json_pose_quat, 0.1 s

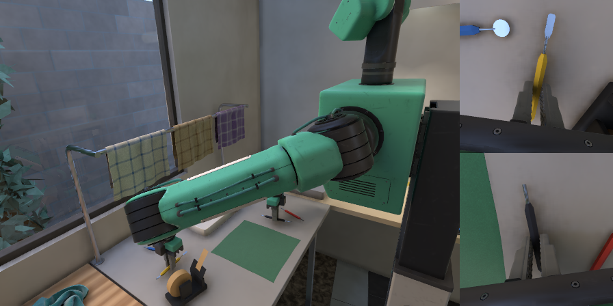R 412 -154 32, -1 -1 -100, 15 -99 1, 11. L 606 316 31, 0 0 -100, -100 -5 0, 11. Base. Camera -40 773 730, 56 -75 -34, -81 -58 -5
{"right": {"position": [0.412, -0.154, 0.032], "rotation": [0.003, 0.997, 0.075, -0.004], "gripper": 0.011}, "left": {"position": [0.606, 0.316, 0.031], "rotation": [0.001, -0.725, 0.689, -0.002], "gripper": 0.011}, "base": [0.000, 0.000, 0.000]}

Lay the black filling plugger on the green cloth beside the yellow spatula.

{"right": {"position": [0.415, -0.158, 0.060], "rotation": [0.004, 0.992, 0.127, -0.004], "gripper": 0.008}, "left": {"position": [0.600, 0.302, 0.065], "rotation": [0.001, -0.722, 0.692, -0.002], "gripper": 0.008}}
